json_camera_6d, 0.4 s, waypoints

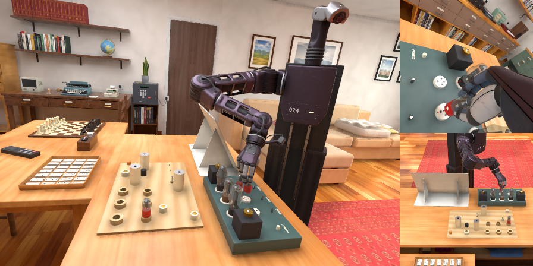R 164 155 720, -8 96 28, -50 21 -84, 16, tips 13 24 104, 20 52 105, 6 53 105, -8 35 47, -18 35 42. Base. Camera 1259, 8 -96 -28
{"arm": {"position": [0.164, 0.155, 0.720], "rotation": [0.860, 0.210, -0.465, -0.503, 0.205, -0.839], "gripper": 0.016, "thumb": [0.013, 0.024, 0.104], "index": [0.020, 0.052, 0.105], "middle": [0.006, 0.053, 0.105], "ring": [-0.008, 0.035, 0.047], "little": [-0.018, 0.035, 0.042]}, "base": [0.000, 0.000, 0.000]}

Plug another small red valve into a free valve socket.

{"arm": {"position": [0.163, 0.161, 0.720], "rotation": [0.877, 0.205, -0.434, -0.472, 0.197, -0.859], "gripper": 0.001, "thumb": [0.014, 0.041, 0.098], "index": [0.018, 0.042, 0.102], "middle": [0.005, 0.045, 0.102], "ring": [-0.009, 0.036, 0.047], "little": [-0.018, 0.035, 0.042]}, "base": [0.000, 0.000, 0.000]}
